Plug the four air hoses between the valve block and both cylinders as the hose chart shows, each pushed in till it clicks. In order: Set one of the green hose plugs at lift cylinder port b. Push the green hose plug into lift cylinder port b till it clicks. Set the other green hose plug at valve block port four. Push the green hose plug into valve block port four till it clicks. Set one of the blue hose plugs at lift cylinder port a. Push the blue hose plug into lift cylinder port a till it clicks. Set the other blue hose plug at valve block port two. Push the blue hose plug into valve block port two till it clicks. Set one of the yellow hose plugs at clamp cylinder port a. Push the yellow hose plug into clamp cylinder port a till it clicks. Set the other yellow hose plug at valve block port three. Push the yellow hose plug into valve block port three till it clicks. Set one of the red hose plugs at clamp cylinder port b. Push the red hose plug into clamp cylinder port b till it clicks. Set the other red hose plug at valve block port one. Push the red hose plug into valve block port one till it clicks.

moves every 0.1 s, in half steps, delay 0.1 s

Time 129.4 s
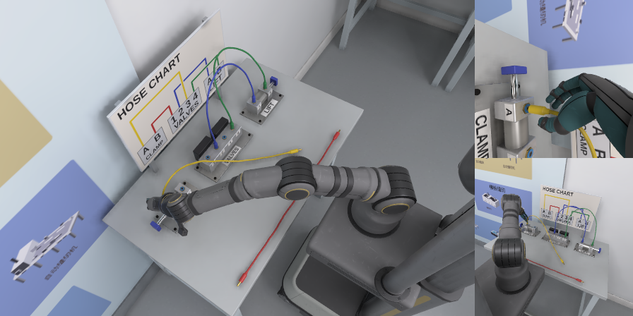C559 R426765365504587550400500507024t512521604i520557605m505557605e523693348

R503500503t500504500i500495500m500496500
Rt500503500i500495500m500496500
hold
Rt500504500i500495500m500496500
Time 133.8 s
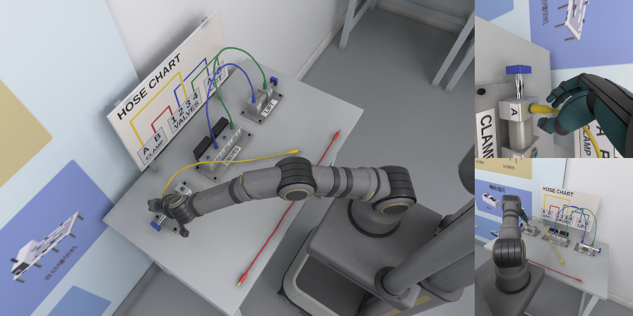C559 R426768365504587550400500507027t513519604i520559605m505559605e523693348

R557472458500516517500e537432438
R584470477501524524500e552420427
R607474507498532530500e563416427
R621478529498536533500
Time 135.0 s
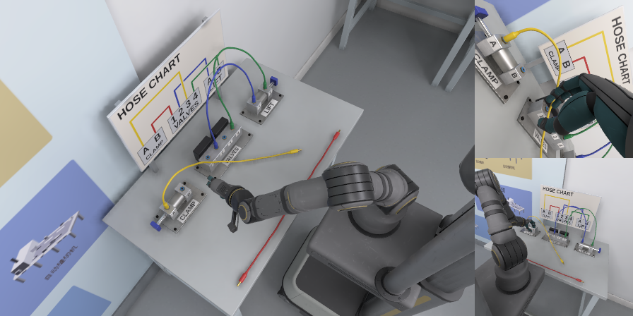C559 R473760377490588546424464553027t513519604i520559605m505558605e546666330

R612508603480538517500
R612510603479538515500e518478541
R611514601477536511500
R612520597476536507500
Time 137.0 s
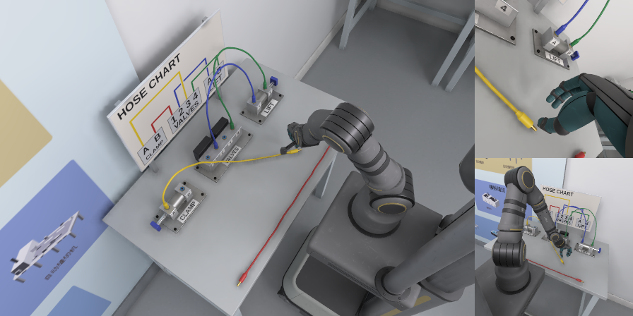C559 R534775426510599502477500597027t513519604i520559605m505558605e548662360

R500534492
R499544490
R499548490
R499548493
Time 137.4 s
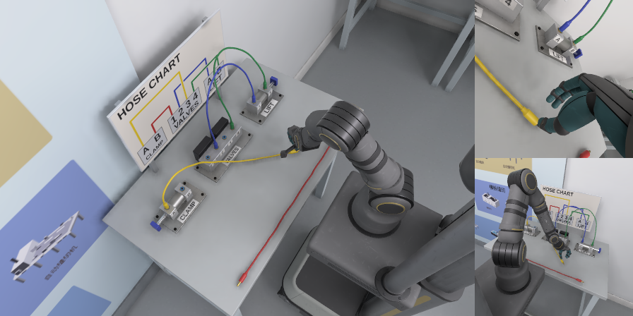C559 R535780425510599503477500597027t513519604i520559605m505558605e546664363

R500544494
R500538497
R500526500
R500514500
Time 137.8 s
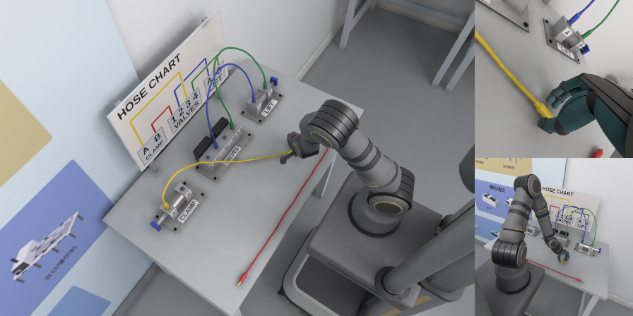C559 R535787424510599502477500597027t513519604i520559605m505558605e543668368

R501510499t500503500i501498500m500497500
Rt500505500i501496500m500495500
R501510499497500497500m500495500
Rt500505500i500495500m500495500
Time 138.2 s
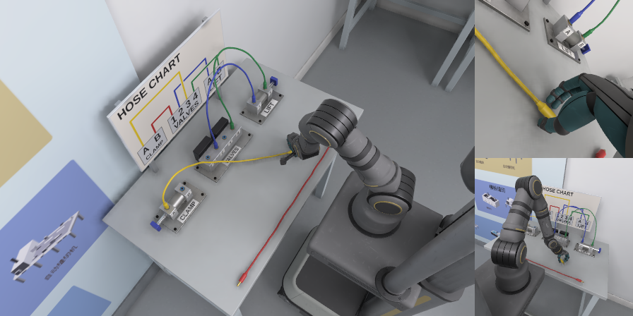C559 R534788424509600503477499597024t513520605i520558605m505556605e543669369

Rt500506500i500495500m500495500
Ri500495500m500495500
Rt500505500i500495500m500495500
Ri500494500m500495500
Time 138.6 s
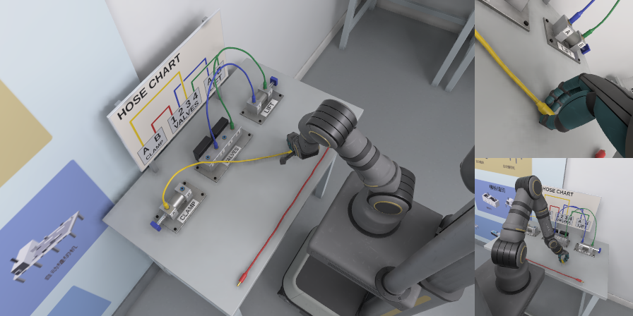C559 R534788424509600503477499597015t512525605i520555606m505550605e542669369

Rt500501500i500493500m500500499
Ri500492499
Rt500500499i499491499
Ri499490499
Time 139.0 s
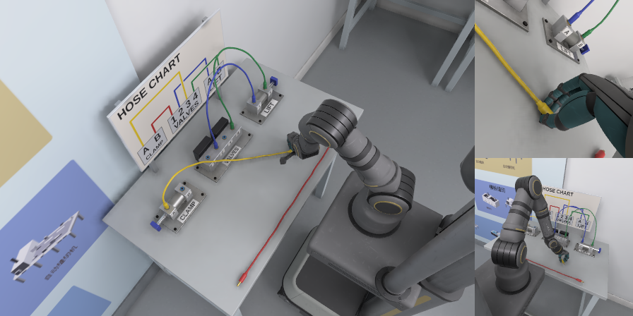C559 R534788425509600504478499597014t513525605i521554607m506550605e542669369

Ri499491499
Rt500505499i499493498m500499500
Rt501513497i498491496m499495498
Rt502520493i497487494m499492496
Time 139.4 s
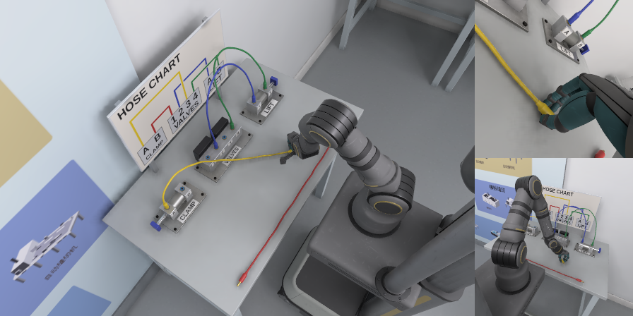C559 R534788425509600504478499597011t512526604i521550607m506550605e542669369

Rt503521492i497486494m499490495
hold
hold
hold
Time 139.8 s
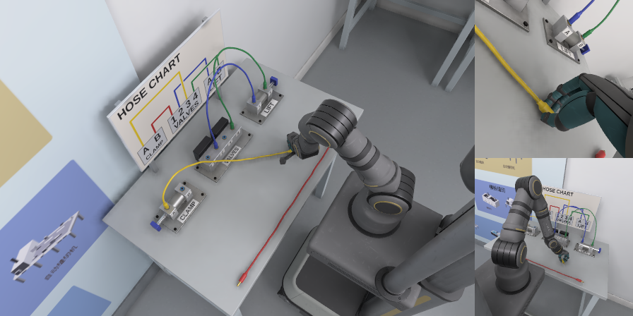C559 R534788425509600503477499597008t512528604i520549606m505549605e542669369

R500490497496502507500
R499470501494502517500
R494448508493504530500
R490434515494506537500
R484436518494508542500
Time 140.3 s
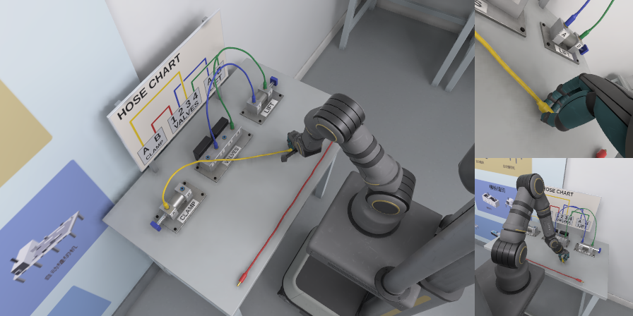C559 R534784424502600501479500598008t512528604i521549606m505549605e548665371

R479442521494510545500
R476450524494510548500
R474456525495512549500
R473460527495512549500
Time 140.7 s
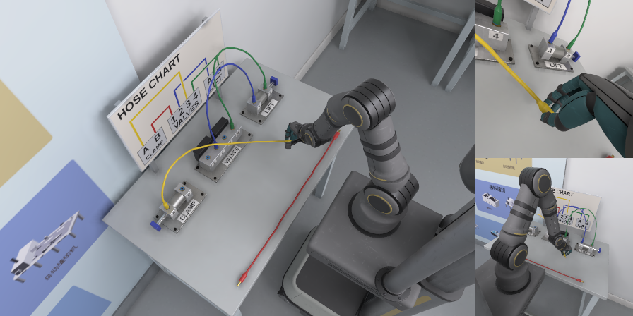C559 R530775427478597498484499599008t512528604i521549606m505549605e562659374

R471462525495512549500
R469464525494514548500
R464466521494514548500
R457468517495516549500
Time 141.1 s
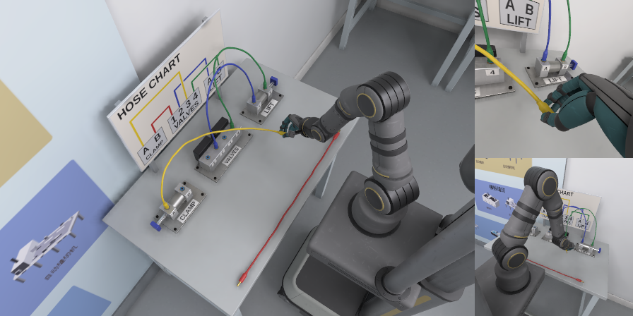C559 R524767432449586498493498600008t512528604i521549606m505549605e570658379

R450470512497518548500
R439472506498522547500
R432474502500524545500
R424476496501526544500
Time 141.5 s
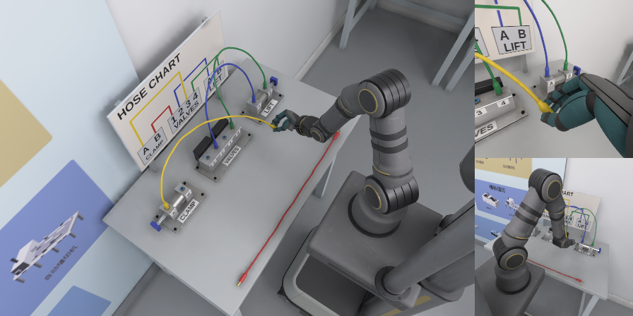C559 R514762434428570502504500600008t512528604i521549606m505549605e569660382

R419478492502526542500
R417482492502528542500t502520492
R414486492504530541500
R411494495505530540500
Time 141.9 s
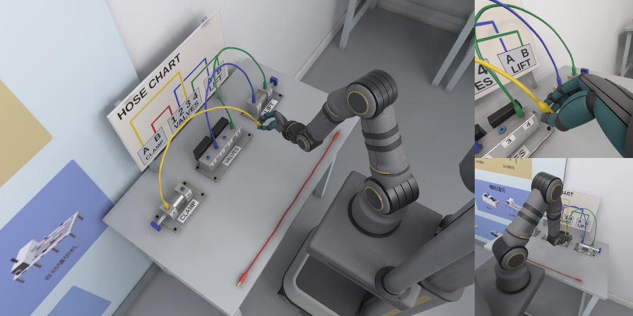C559 R503758433416553513516502599008t512528604i521549606m505549605e564663384

R410502496508530537500
R414512498511530531500
R421518499512528527500
R435520502513524521500
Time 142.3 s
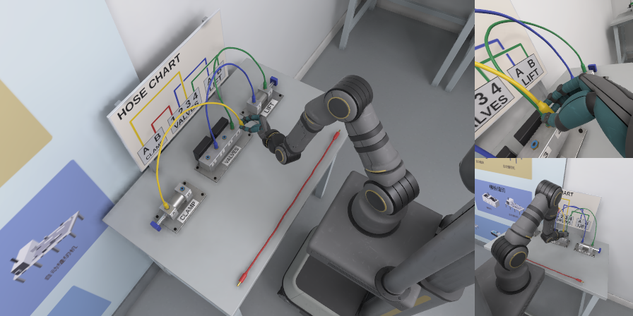C559 R488757433410533529532503595008t511528604i521548606m505549605e553672387

R448518501511520517500
R467512501
hold
hold
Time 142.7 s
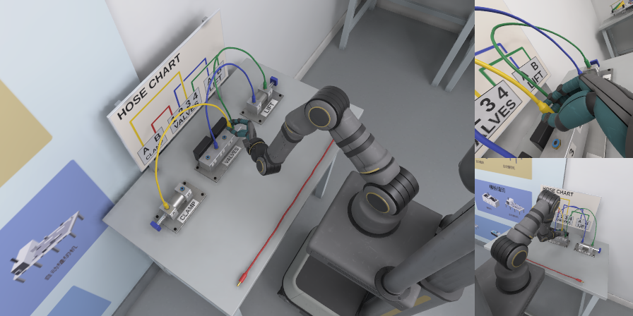C559 R478760433412522541543502590008t511528604i521548606m505549605e544682389

hold
hold
hold
R492510500497500506500
R484520498496500510500
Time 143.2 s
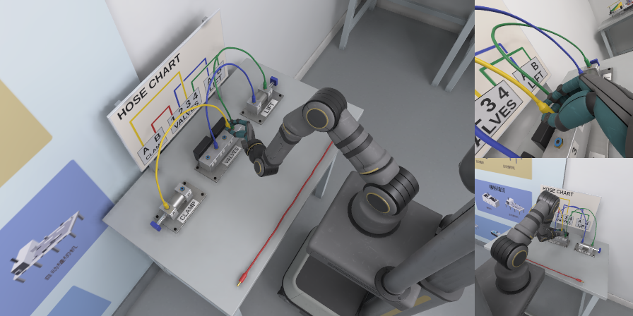C559 R478760433412521542543501590008t511528604i521548606m505549605e543683389

R479528498494500511500
R476530498494500511500t504521492
R482530498494500508500
R487528498
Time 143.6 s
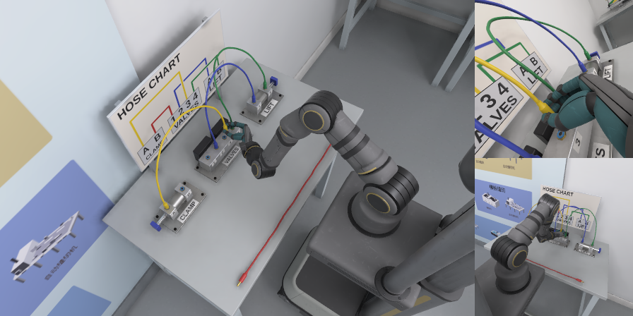C559 R475763433411518542543506590008t511528604i521548606m505549605e541687390

R494520500497500503500
hold
R500504500
hold
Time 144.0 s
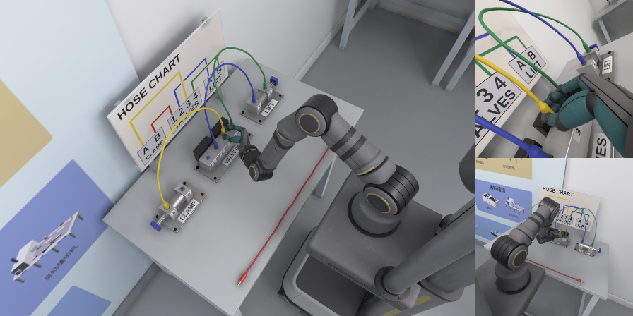C559 R473767433410516541543509590008t511528604i521548606m505549605e540691391

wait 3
R501500501
R501504501
R501506501
R500508500
R500506500
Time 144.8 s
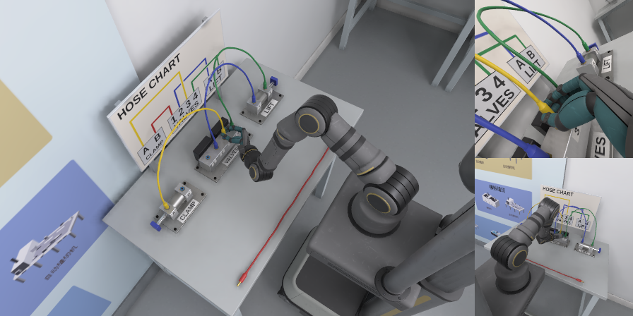C559 R473768433410516541543509590008t511528604i521548606m505549605e540691391

R500506500
R500506500501500499500
R500506500
R500508500
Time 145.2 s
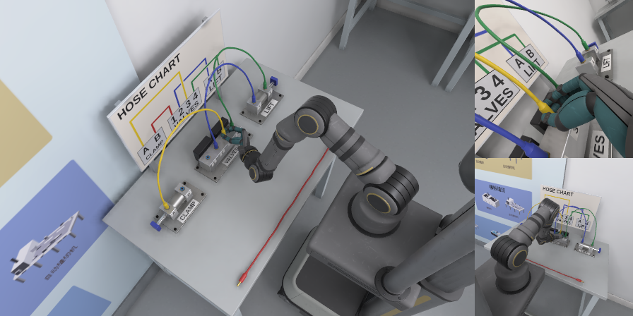C559 R473769433411516542543509590008t511528604i521548606m505549605e539693391

R500510500500500497500
R500512500
R500512500500500497500
R500514500
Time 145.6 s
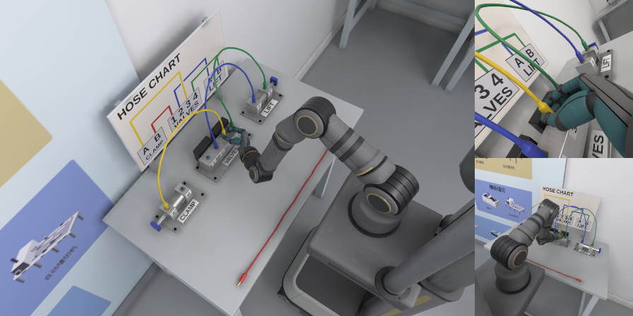C559 R473770433411517542543508590008t513528604i521548606m505549605e539693391

R500516500
R500512500
hold
hold
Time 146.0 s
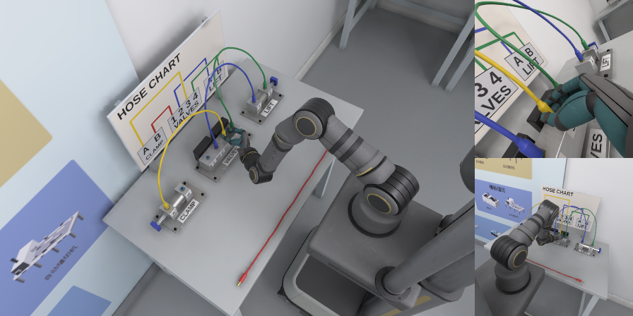C559 R473771433411517542543507590008t513528604i521548606m505549605e538694391

hold
R499500501500500500500
hold
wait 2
R500500500
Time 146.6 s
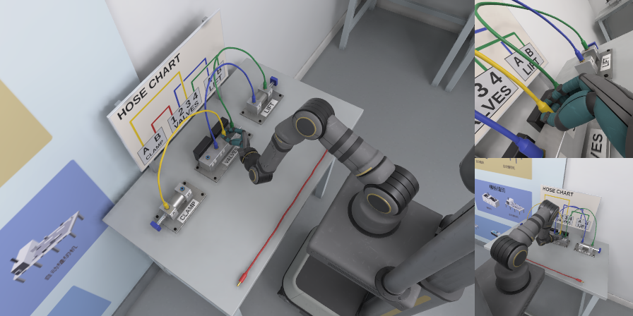C559 R473771433411516542543507590008t513528604i521548606m505549605e538695391

hold
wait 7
Rt502512496i498493498m500494498
Rt500501500i500499500m500499500
Rt500499500i500501500m500501500
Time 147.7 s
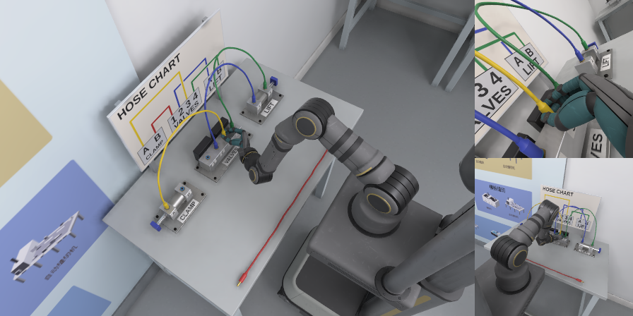C559 R473771433411516542543507590009t512528604i521549606m505549605e538694391

Rt500499500i500501500m500501500
Rt500498499i500502499m500502499
Rt500498500i500503500m500503500
Rt500493500i499509499m500508500
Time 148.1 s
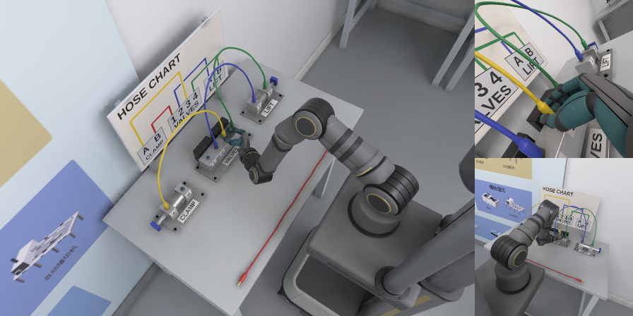C559 R473771433411517542543507590013t512525604i521551606m505552605e538694391

R501498501t500495500i499507499m500506500
Rt500497500
Ri500501500
R499498501497500494500
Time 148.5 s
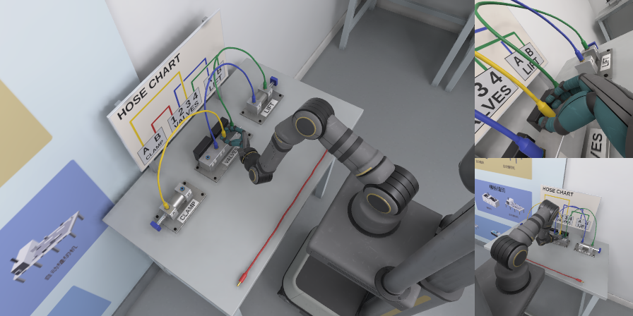C559 R473771433411517542543507590025t512521604i520558605m505558605e538694391

R499500501490500482500
R499496501486500469500
R499490501482502462500
R497486500482502459500
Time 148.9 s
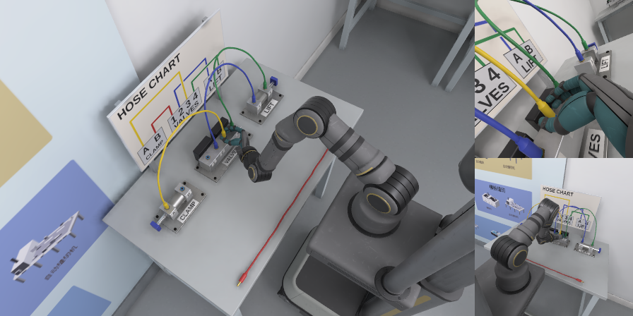C559 R473771433412525541544507590025t512521604i520558605m505558605e539691391

R496482499481502457500
R496482501481500457500
R496480501481500457500
R496480501481500457500
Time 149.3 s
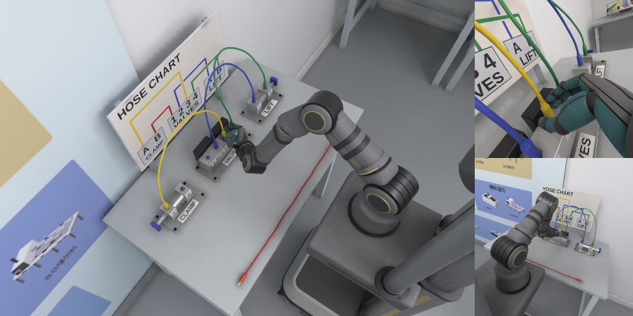C559 R473770433422549539547504588025t512521604i520558605m505558605e542683388

R494480500481500457500
R493482501481500457500
R493482501479500459500
R493484501481502460500
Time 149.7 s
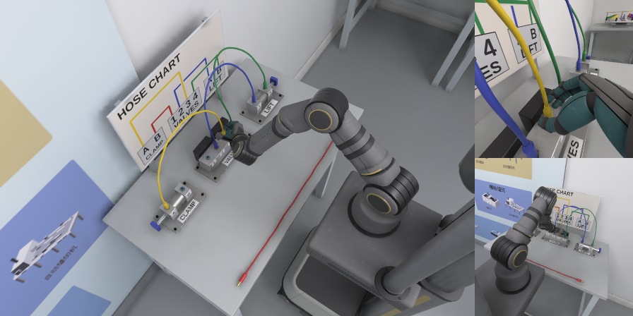C559 R472768433436570533548502588025t512521604i520558605m505558605e544679385

R494484500483500463500
R496490501486500469500
hold
hold
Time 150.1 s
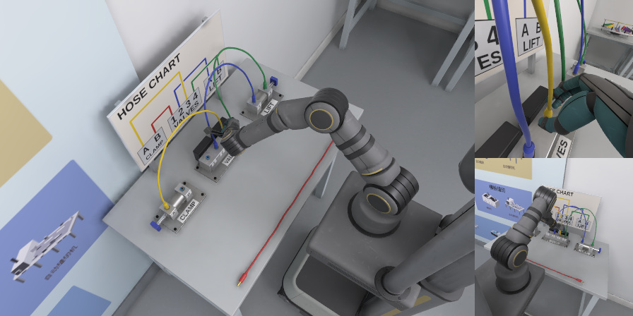C559 R472766433453584526548500587025t512521604i520558605m505558605e543679385

R500498500
hold
hold
hold
R501500501
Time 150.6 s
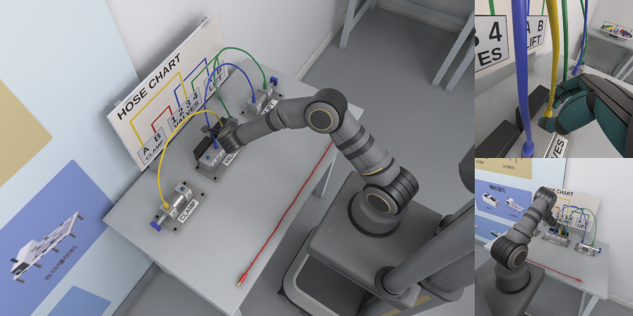C559 R472765433456586525548500587024t512521604i520558605m505558605e543679386

Rt501503500i500497500m500497500
Rt501506499i499497499m500498500
R503500500t500501500i500498500m500500501
Rt500503500i500498500m500499500
R501498501t501511497i499494499m500495498
Rt500501500i500499500m500499500
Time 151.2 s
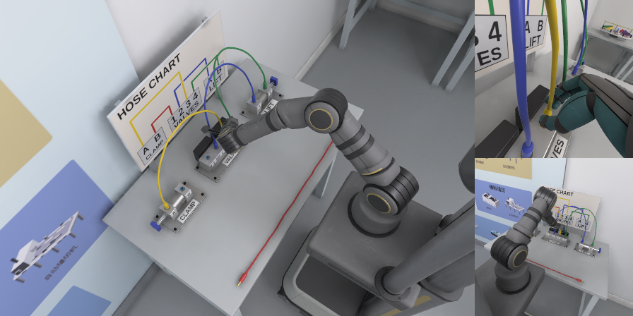C559 R472765433456586525548500587018t513525604i520555605m505556605e543679385

Rt501507498i499496499m500496499
Rt499498502i501498501m500498502
Rm500497501
Rt499500502i501497501m500497501
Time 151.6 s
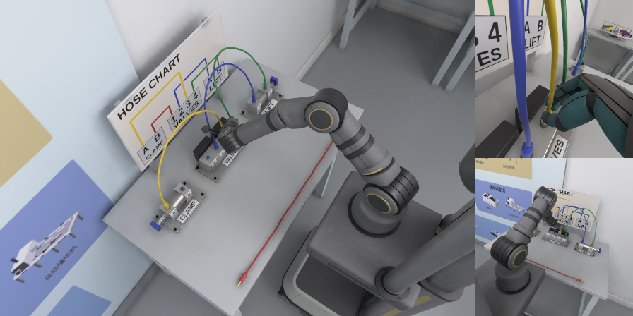C559 R472765433456586525548500587009t513529604i520551605m505552605e543679386

Rt500503500i500495500m500495500
Rt500505500i500494500m500494500
Rt500506500i500494500m500499500
Rt501509497i499496498m500496497
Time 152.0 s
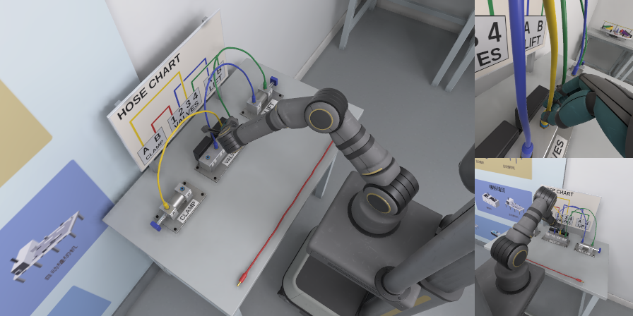C559 R472765433456586525548500587005t513530605i520546606m505549606e543679385

Rt502519493i497491496m499490495
Rt502520492i497490495m499489495
R500502500m499488495
R501508499t502520492i498490496m500487495
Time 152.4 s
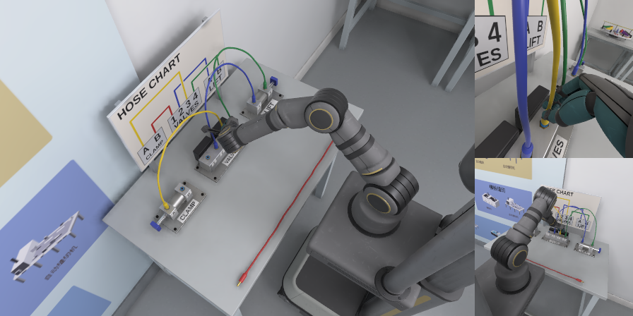C559 R472765433456586525548500587002t513533605i520544605m505549606e543679386

R501512499
R501518499t502522491i497490496m499486494
R499522499t502523490i496489496
R499526499t502524489m498485493
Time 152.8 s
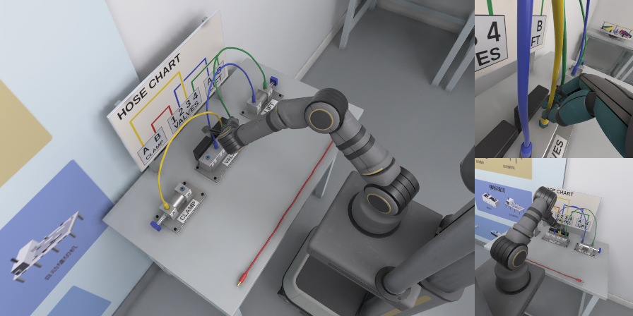C559 R472765433456586525548499587001t513533605i521543605m506549606e543679386

R497528500i496488495
R499530501t503525488m502485492
R499532501t503526487i497487494m503485492
R499526501
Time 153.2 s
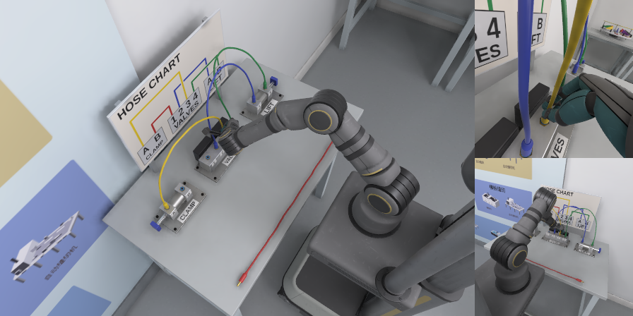C559 R472767432456586525548499587000t514533605i520543606m502549606e542680386

hold
R497524503
hold
hold
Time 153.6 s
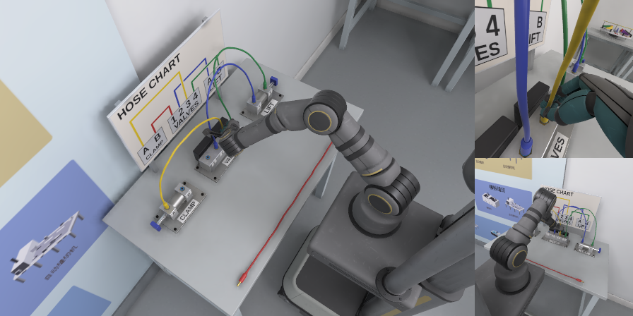C559 R472768432456586525549499587000t517534604i524543605m508550606e542680386

hold
hold
hold
hold
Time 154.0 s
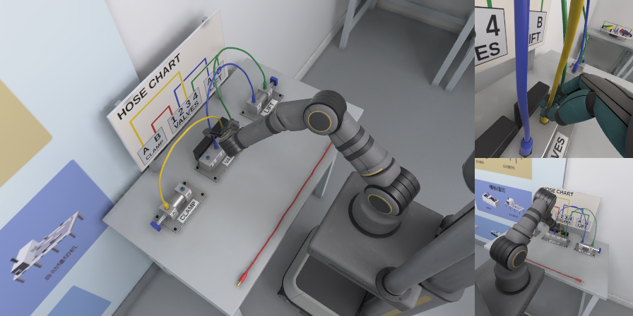C559 R472768432456586525548499587000t517534604i524543605m508550606e542681386

R497516503
R497508503i493489495
R497500503t499524488i493490495
R497496503t499523489m497484492
R497496503t499515493i498495497m497489494
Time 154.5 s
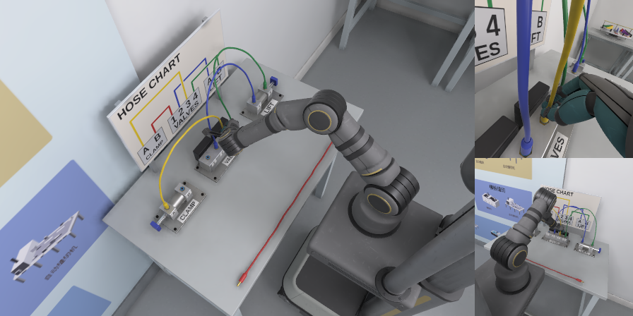C559 R472768432456586525549500587001t516534604i520544605m508550607e542680386

Rt498500498i501507500m498499497
Rt497489500i501512501m497508499
Rt498486500i501515500m499509499
R501498501t498486501i500511500m499509500
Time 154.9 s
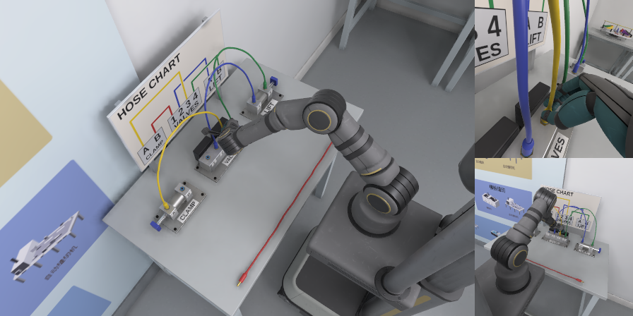C559 R472767432456587524548500587011t513528604i520551606m506554605e543680386

Rt500494500i500505499m499504500
Ri499502500m500501500
Rm500499500
hold
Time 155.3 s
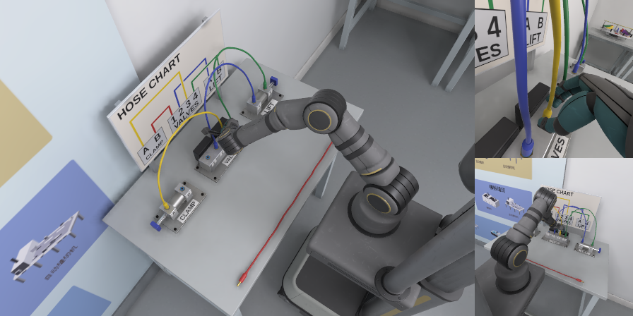C559 R472767432456586525548500587027t513519604i520559605m506559605e543680386

hold
Ri500499500
hold
hold
R520492483499496499500
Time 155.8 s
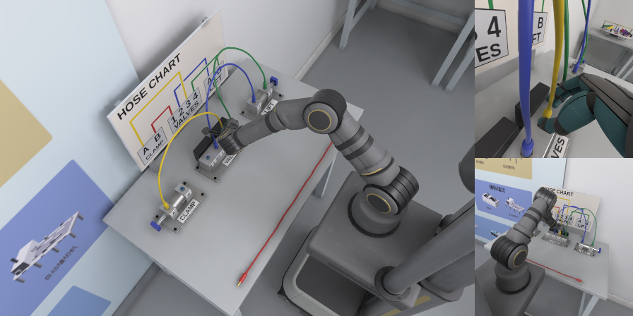C559 R472767432456586525548500587027t513519604i520558605m505559605e543680386

R539484462500492497500
R553476434501484496500
R555474413501476493500
R543476399503466489500
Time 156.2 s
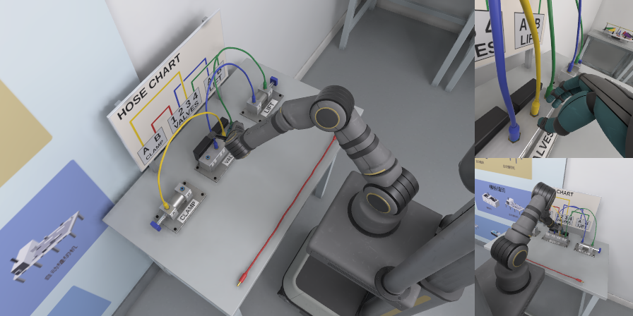C559 R478765426456587522543499590027t513519604i520558605m505559605e546674383

R529480393503458486500
R518484390502454484500
R510486390502452484500
R507490390502452484500
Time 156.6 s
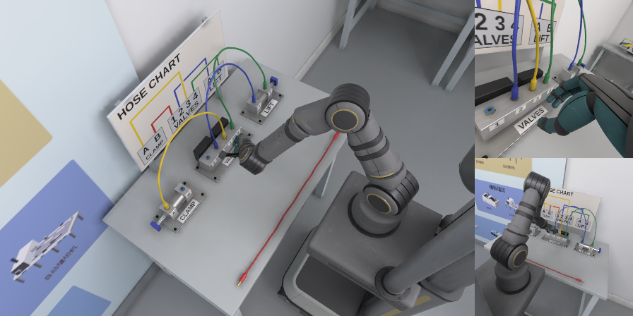C559 R483761406458590513518494598026t513519604i520558605m505559605e553664374

R505492388503452483500
R504496384503452483500
R504500384503454486500
R504504381503452486500e506488475
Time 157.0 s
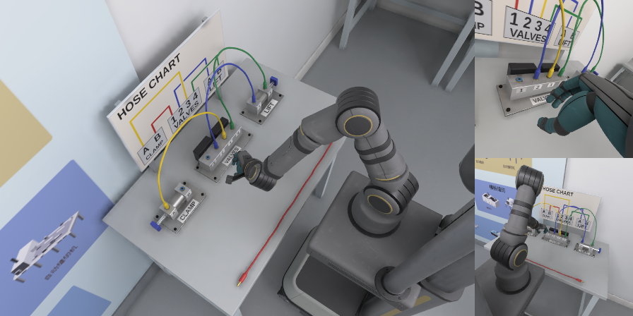C559 R484760387464593504491492599026t513519604i520558605m505559605e555660368

R504506378503452486500e503492477
R504506376502452484500
R504508376502452484500
R504510373502452484500
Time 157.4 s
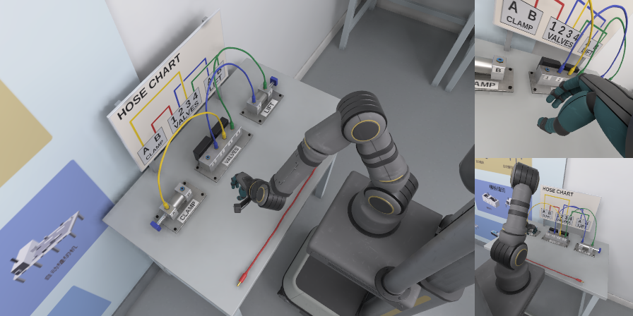C559 R485761369471596498467492594026t513519604i520558605m505559605e556659365

R504514373503452486500
R504522370503452486500
R504530367503454486500
R504538367502456484500
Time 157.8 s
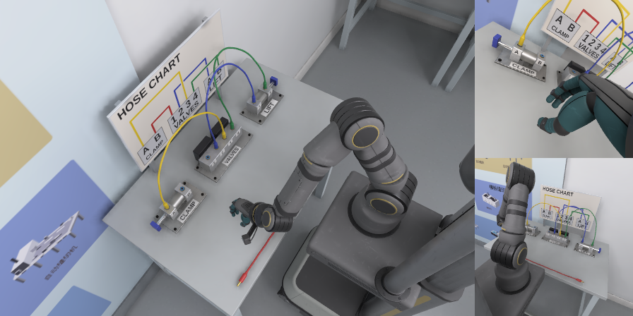C559 R486764348480598494443493582026t513519604i520558605m505559605e553659361

R504544370503458486500
R504544381502460487500
R504542393502464490500
R502536411500472492500
